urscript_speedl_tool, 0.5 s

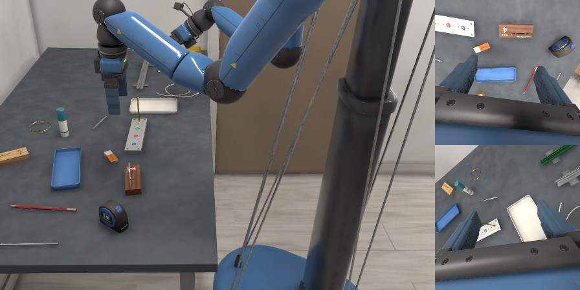R -170 548 1453, -77 63 -1, 22 27 94, 94. L -239 521 1027, 0 100 0, 1 0 -100, 94. Base. Camera 1546, 2 53 84, 100 -3 0

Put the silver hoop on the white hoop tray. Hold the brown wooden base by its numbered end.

speedl(in_tool([-0.005, -0.022, 0.014, 0.02, -0.01, -0.16]), a=5) # right
rq_move(109) # right
speedl(in_tool([0.001, -0.002, 0.004, 0.00, 0.00, -0.05]), a=5) # left
rq_move(81) # left
set_base([-0.001, 0.001, 0.000])
